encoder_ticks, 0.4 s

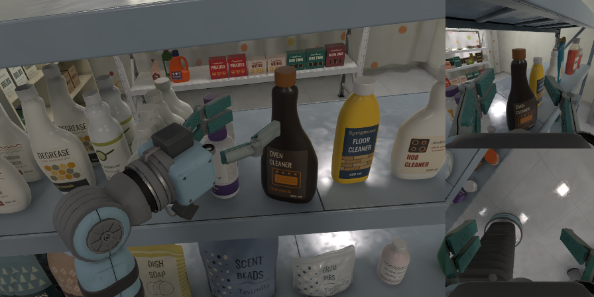R joints 70 0 45 0 -115 0, 553 -212 -14, 0 0 -100, 0 -100 0, 120. L joints 29 -10 142 -3 -79 -9, 501 187 212, 100 -2 3, -2 -100 -2, 78. Torso joints 488. Camera 230 -73 438, 53 62 -58, 70 -70 -11
2840,2048,2564,2048,738,2048,120,2377,1938,3665,2009,1145,1946,78,488

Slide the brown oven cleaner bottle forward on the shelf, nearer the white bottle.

done
